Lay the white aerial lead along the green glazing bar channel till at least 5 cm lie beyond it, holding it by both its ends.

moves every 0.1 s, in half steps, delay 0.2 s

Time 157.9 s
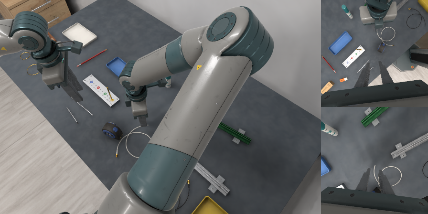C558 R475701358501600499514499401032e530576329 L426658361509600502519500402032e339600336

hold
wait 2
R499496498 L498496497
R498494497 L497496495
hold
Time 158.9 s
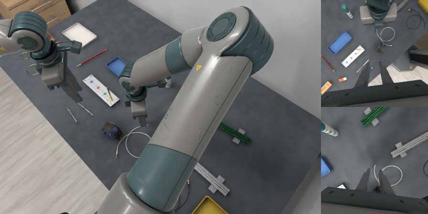C558 R474701358500600500513500401032e530576329 L426658360509600502519500402032e338600336

R501542497
R501554497
R501550497
R501534497
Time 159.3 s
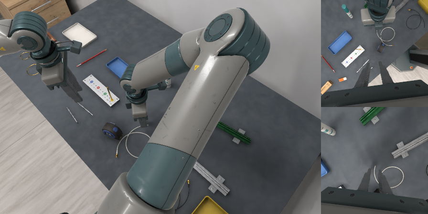C558 R475706358500600499513499401026e529578330 L426658360509600502519500402032e338600336

hold
R499504498
hold
R499498498500502500500
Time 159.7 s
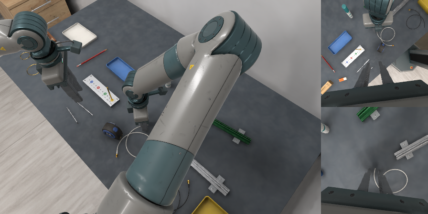C558 R475712358500600499513499401026e528582334 L426658360509600502519500402032e338600336

hold
hold
R499498498500500500475
hold
hold
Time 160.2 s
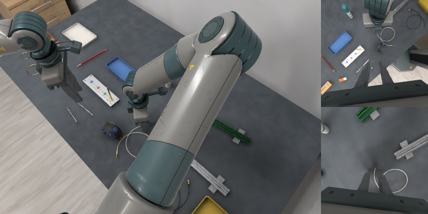C558 R475712358500600499512499401025e528582334 L426658360509600502519500402032e338600336

hold
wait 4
R501494497502502499500 L501502494500496500500
R502486496501504497500 L505508487502490499500
R505464494498514494500 L521524466501472497500
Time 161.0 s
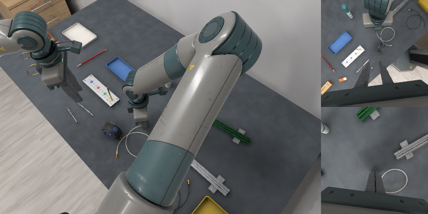C558 R475712358500600499512499401001e528582334 L426658360509600502519500402032e338600336

R509440492494522492500 L538542445502452496500
R515414490493532490500 L555562424502432496500
R521398488491540487500 L566576409502418496500
R524392486488546486500 L570586404504412495500
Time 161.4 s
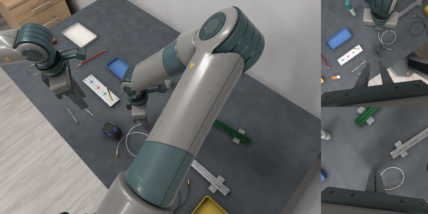C558 R476705358503600498503498400001e527579332 L430663354510599504537500407032e340601337

R523392484485550486500e500450464 L567594406504408495500
R525398483483554485500e499458470 L557606417504406495500
R528406484480558485500 L549616430504408495500
R529420482478558486500 L538614445505416497500
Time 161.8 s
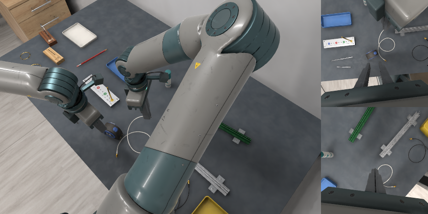C558 R480687356509599489476492403001e528568324 L442678339508599511579501438032e351603338

R526434485480554489500 L530602458505428497500
R517454486486538493500 L517572472503450498500
R509472492492524496500 L509542482502470499500
L502516492502486499500
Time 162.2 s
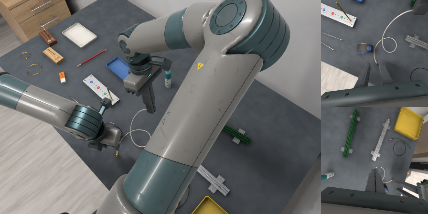C558 R485674353510596475444484418001e528562320 L449697330502599516598501482032e366611339

hold
R499498498499500498500
hold
hold
